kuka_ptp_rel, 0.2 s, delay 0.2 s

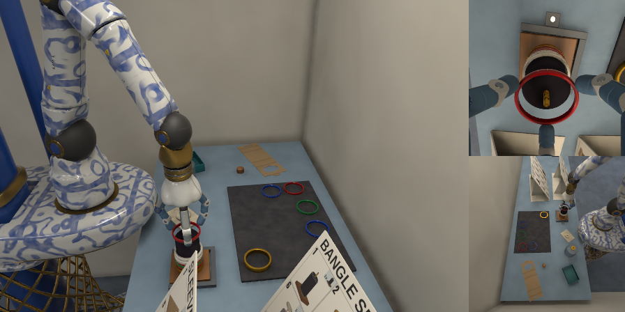R joints 23 10 -6 137 2 33 -9, 326 -150 137, 1 -1 -100, 93 -38 1, 64, tips 0 -40 146, 34 20 146, -35 20 146. Torso joints 532. Base. Camera 395 -754 673, 7 86 -50, 100 -9 -2

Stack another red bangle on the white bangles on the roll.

PTP_REL {A1 -0.09, A2 0.59, A3 0.09, A4 0.14, A5 0.13, A6 -0.73, A7 0.07}
GRIP(49.0)
